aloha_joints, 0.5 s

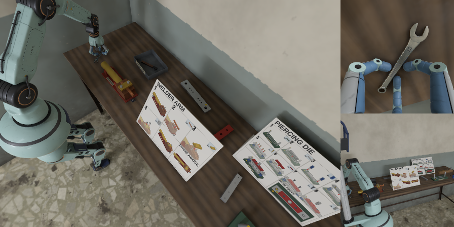R joints -33 40 92 -5 42 -92, 434 304 0, -2 2 -100, -62 78 3, 30, tips 0 -23 132, 20 12 133, -20 11 133. Torso joints 262. Base. Camera 213 -737 930, 32 36 -88, 81 -59 6
[-0.573, 0.691, 1.600, -0.079, 0.735, -1.613, 0.21, 0.000, -0.023, 0.132, 0.020, 0.012, 0.133, -0.020, 0.011, 0.133, 0.262, 0.000, 0.000, 0.000]

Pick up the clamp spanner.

[-0.572, 0.693, 1.600, -0.078, 0.733, -1.614, 0.09, 0.000, -0.015, 0.133, 0.011, 0.007, 0.133, -0.012, 0.007, 0.133, 0.262, 0.000, 0.000, 0.000]
